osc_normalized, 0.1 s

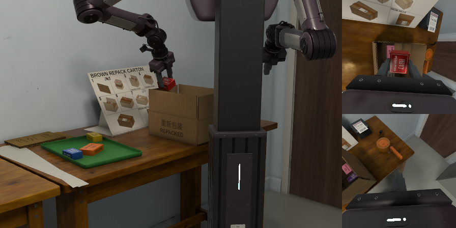R 397 -233 284, 62 -1 -79, 6 -100 6, 0. L 473 183 238, 42 -20 -88, 59 -68 43, 48. Base. Camera -1512 312 520, 97 -7 -21, -8 -100 0

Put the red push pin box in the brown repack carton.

[0.001, -0.002, -0.001, 0.000, 0.000, 0.000, 1.00, 0.030, -0.053, -0.122, 0.056, 0.144, 0.009, 0.31, 0.000, 0.000, 0.000]
